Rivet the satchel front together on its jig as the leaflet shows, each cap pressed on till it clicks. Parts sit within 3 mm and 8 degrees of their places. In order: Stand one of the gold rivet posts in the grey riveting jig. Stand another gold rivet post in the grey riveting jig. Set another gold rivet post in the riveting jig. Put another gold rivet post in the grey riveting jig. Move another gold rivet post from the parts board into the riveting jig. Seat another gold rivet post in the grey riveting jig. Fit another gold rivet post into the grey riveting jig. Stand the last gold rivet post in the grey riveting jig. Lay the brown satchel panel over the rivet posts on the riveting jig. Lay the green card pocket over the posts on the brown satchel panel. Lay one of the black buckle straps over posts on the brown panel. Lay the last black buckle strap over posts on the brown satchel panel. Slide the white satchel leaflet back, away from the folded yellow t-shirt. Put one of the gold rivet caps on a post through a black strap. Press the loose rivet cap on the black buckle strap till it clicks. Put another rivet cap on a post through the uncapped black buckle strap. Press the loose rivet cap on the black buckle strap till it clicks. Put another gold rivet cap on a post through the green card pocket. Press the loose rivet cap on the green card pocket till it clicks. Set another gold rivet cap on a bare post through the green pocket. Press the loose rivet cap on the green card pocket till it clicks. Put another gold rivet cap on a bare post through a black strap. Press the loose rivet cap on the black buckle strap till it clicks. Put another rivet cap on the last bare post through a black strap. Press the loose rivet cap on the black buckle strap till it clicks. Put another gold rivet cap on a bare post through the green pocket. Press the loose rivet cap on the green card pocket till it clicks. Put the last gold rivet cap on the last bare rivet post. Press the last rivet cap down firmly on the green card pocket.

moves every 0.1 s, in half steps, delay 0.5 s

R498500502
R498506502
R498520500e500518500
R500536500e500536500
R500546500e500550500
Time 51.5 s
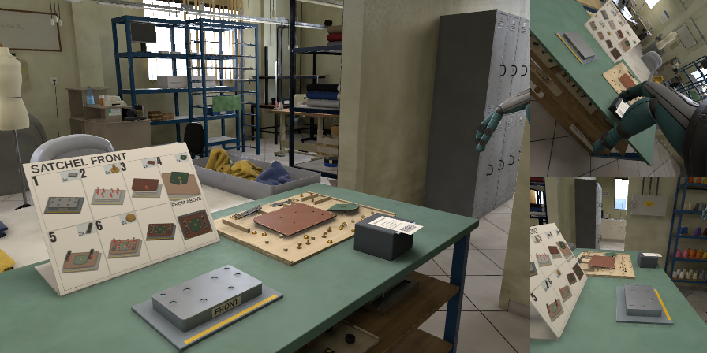C513 R609532422500600500423500564080t513490603i518589604m503589605e603500336

R500540502e500546502
R498524502e500528502
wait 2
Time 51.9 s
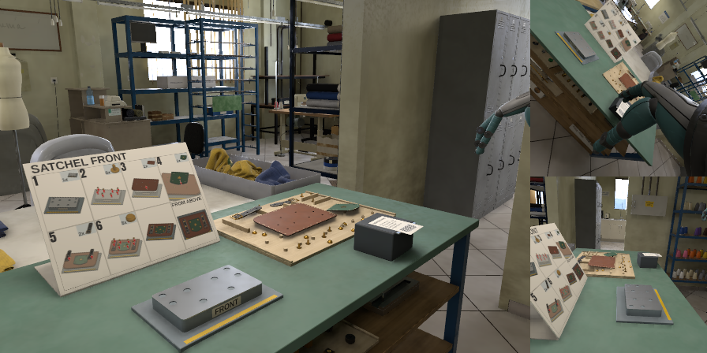C513 R609535422500600500423500564080t513490603i518589604m503589605e603501335

hold
hold
hold
Rm500497500
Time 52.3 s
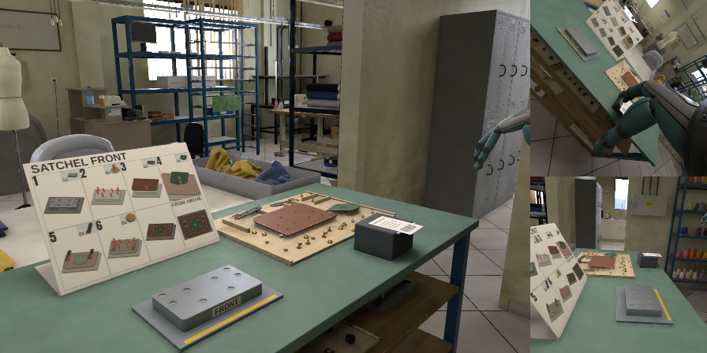C513 R609541422500600500423500564080t513490603i518589604m503589605e603509336

Ri498500500m500480498
Ri496500500m501457483
Ri496500500m502454463
Ri497500500m501472464
Rm501490478
hold
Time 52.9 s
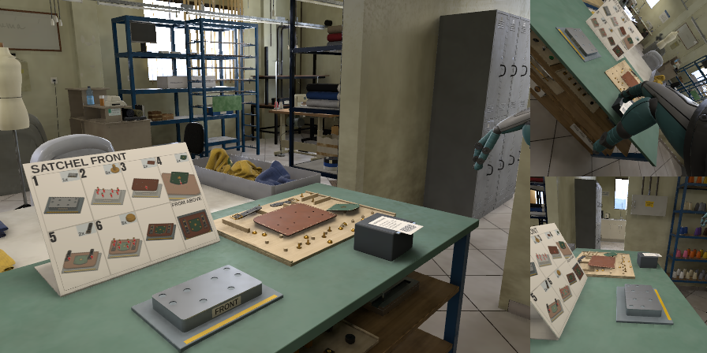C513 R609541422500600500423500564080t513490603i518589604m503587605e603509336

Rm500499495
hold
B502497500
B506491499
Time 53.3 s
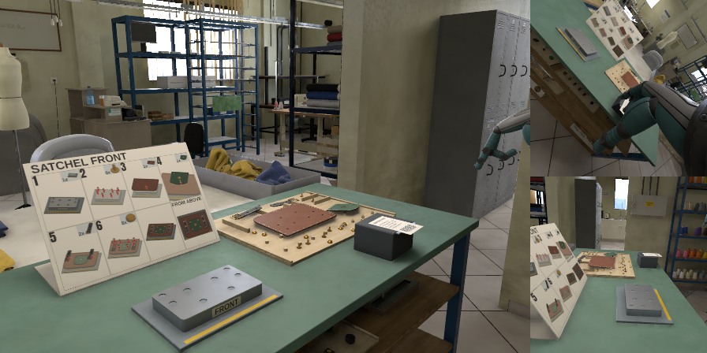C513 R609541422500600500423500564061t513490603i513589604m505538569e603509336

B512483497
B517475496
B522468495
R500502504 B527461494
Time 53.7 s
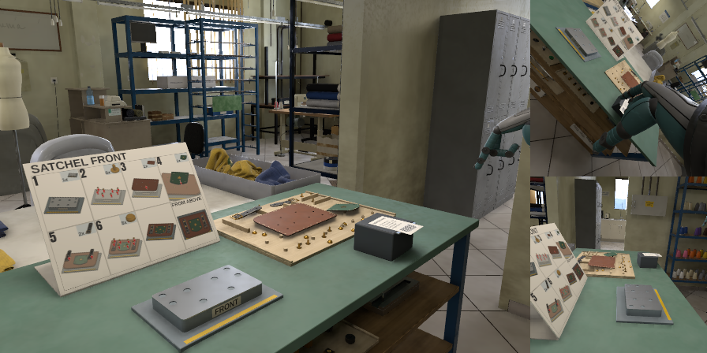C513 R609541422500600500423500564061t513489603i513589604m505537563e603509336

B531455493
B535450492
B537446491
B540442491
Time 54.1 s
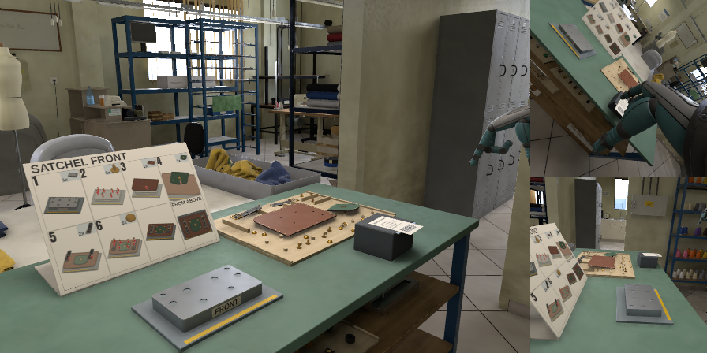C513 R610541431500600500424500565061t513489603i513589604m505537562e604509343

B541440491
B541439491
B541440491
B541441491
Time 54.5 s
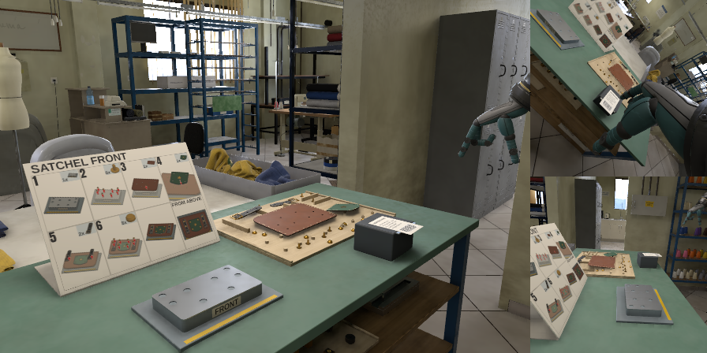C513 R615541454500600500425500567061t513489603i513589604m505537562e607509365

B539444491
B536447492
B533452493
B530457493
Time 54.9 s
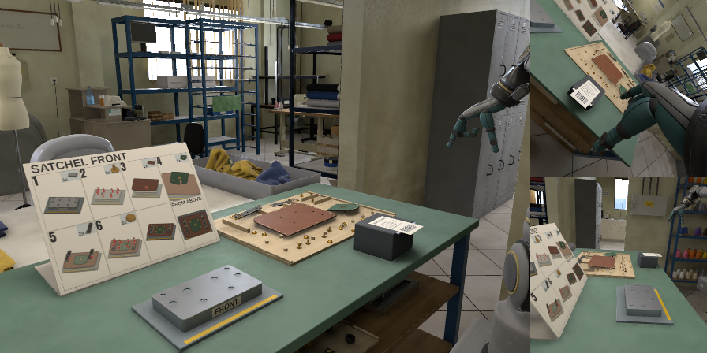C513 R622541484500600500427500568061t513489603i513589604m505537562e611509394

B525463494
B521470495
B516477497
B510485498
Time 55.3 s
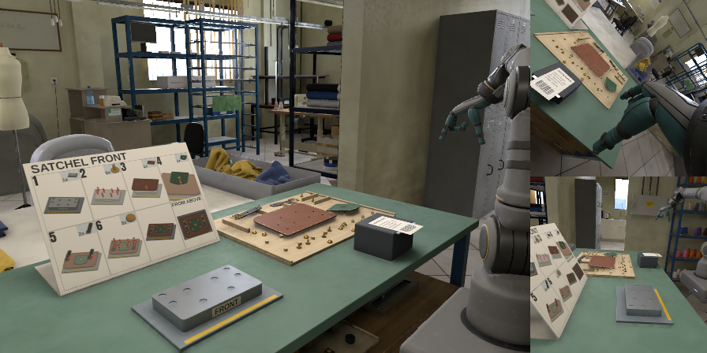C513 R629541511500600500429500570061t513489603i513589604m505537562e616509422

hold
hold
hold
hold
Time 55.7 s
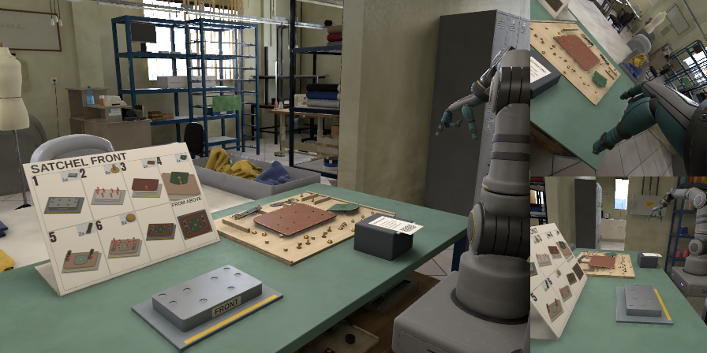C513 R634541528500600500430500571061t513489603i513589604m505537562e620509441

hold
R464518507500492500500t500505501i500496501
R428538509500484502500t500509500i500491499
R395554516500478502500t500511496i500487493
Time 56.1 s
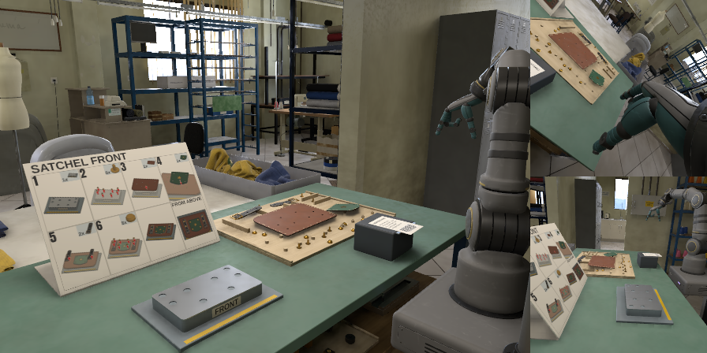C513 R635541531500600500430500571061t513489603i513589604m505537562e621509446

R387556518502478502500t500513489i500486486
R381554517502476502500t500511487i500489488
R380552511502478502500t500511491i500490494
R378550503500478502500t501511495i501490499
